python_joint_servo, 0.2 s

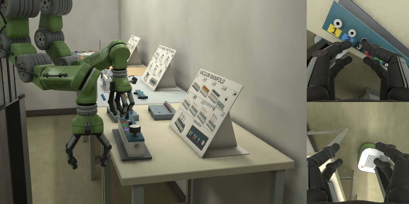R joints 43 -27 81 43 139 120 -99, 365 -462 935, 0 0 -100, -96 -27 0, 68, tips 18 -42 146, 18 42 146, -18 42 146, -18 -42 147. L joints -32 -18 52 80 121 146 -68, 395 3 963, 3 0 -100, 75 -66 2, 18, tips 18 14 144, 18 -20 147, -18 -20 146, -18 20 146. Torso joints 819. Base. Camera 634 -1548 1384, -7 97 -23, 100 7 0
right.servo_j([0.742, -0.467, 1.407, 0.752, 2.428, 2.087, -1.725])
right.gripper.move(0.068)
right.move_thumb(0.018, -0.042, 0.146)
right.move_index(0.018, 0.042, 0.146)
right.move_middle(-0.018, 0.042, 0.146)
right.move_ring(-0.018, -0.042, 0.147)
left.servo_j([-0.557, -0.322, 0.909, 1.393, 2.106, 2.552, -1.187])
left.gripper.move(0.018)
left.move_thumb(0.018, 0.014, 0.144)
left.move_index(0.018, -0.020, 0.147)
left.move_middle(-0.018, -0.020, 0.146)
left.move_ring(-0.018, 0.020, 0.146)
torso.move(0.819)
base.move(0.000, 0.000, 0.000)

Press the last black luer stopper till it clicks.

right.servo_j([0.740, -0.463, 1.408, 0.749, 2.425, 2.091, -1.725])
left.servo_j([-0.549, -0.308, 0.875, 1.377, 2.130, 2.536, -1.177])
left.gripper.move(0.028)
left.move_thumb(0.018, 0.025, 0.149)
torso.move(0.818)
